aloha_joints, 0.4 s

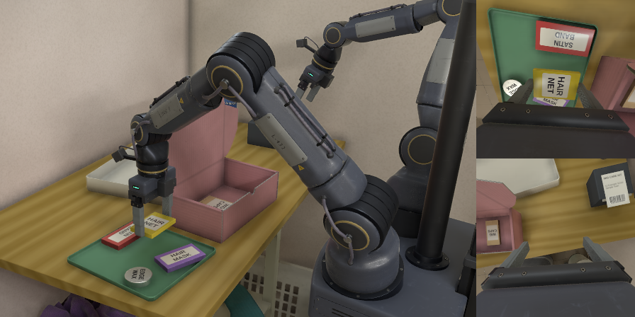R joints -11 0 -18 106 -19 48 -4, 450 -320 1081, 41 1 -91, 4 -100 0, 110. L joints 3 37 1 89 -26 56 16, 516 250 913, 0 0 -100, 7 -100 0, 88. Torso joints 511. Base. Camera -207 1039 1504, 50 -78 -38, -83 -55 4
[0.060, 0.640, 0.023, 1.562, -0.446, 0.969, 0.286, 0.80, -0.192, -0.002, -0.319, 1.854, -0.338, 0.842, -0.070, 1.00, 0.511, 0.000, 0.000, 0.000]

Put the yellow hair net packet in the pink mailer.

[-0.137, 0.589, 0.054, 1.581, -0.431, 1.077, 0.463, 0.77, -0.192, -0.001, -0.319, 1.853, -0.338, 0.842, -0.069, 1.00, 0.511, 0.000, 0.000, 0.000]
